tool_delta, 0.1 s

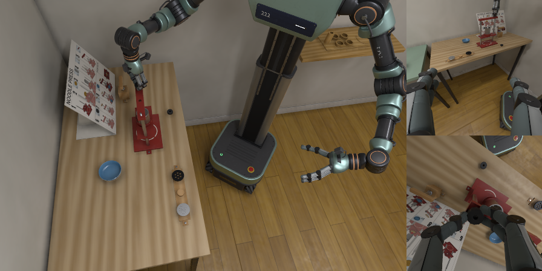R -244 880 826, 0 100 0, 70 0 -71, 20, tips 0 -19 145, 12 18 147, -12 19 147. L 436 897 467, -89 41 17, 23 11 97, 126, tips 0 75 145, 12 -74 147, -12 -74 147. Base. Camera 1152, 4 84 54, 100 -5 0

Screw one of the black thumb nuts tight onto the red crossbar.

R502500500500500556485t500521490i500482493m500480492 L500500500500500500500 B500500500
